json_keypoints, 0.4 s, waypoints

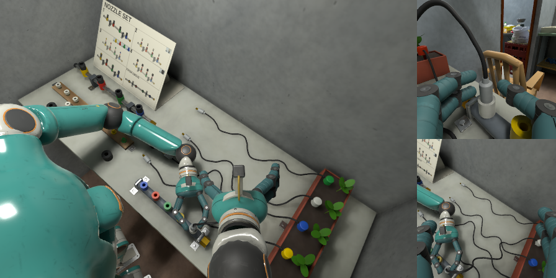R 432 -145 391, 57 58 -58, 80 -56 22, 126, tips 0 -75 146, 12 74 147, -12 74 147. L 344 -118 80, -42 -90 -10, -90 43 -10, 26, tips 0 22 145, 12 -21 147, -12 -21 146. Base. Camera 237 -269 850, 35 42 -84, 84 -55 7
{"right": {"points": [363.7, -215.4, 460.2, 373.5, -104.5, 374.5, 490.3, -186.0, 407.0], "thumb": [0.0, -74.9, 145.6], "index": [11.5, 73.6, 146.7], "middle": [-11.5, 73.6, 146.7]}, "left": {"points": [395.1, -10.2, 91.1, 323.6, -108.3, 77.4, 364.9, -128.3, 81.9], "thumb": [0.0, 22.5, 145.3], "index": [11.5, -20.7, 146.7], "middle": [-11.5, -20.7, 146.4]}, "base": [0.0, 0.0, 0.000]}

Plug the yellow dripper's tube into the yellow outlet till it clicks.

{"right": {"points": [363.9, -215.3, 460.0, 373.6, -104.5, 374.3, 490.5, -185.9, 406.8]}, "left": {"points": [400.2, 3.1, 96.6, 327.7, -94.5, 81.1, 372.8, -115.9, 85.5], "thumb": [0.0, 24.2, 145.6], "index": [11.5, -23.2, 146.8], "middle": [-11.5, -23.0, 146.4]}}
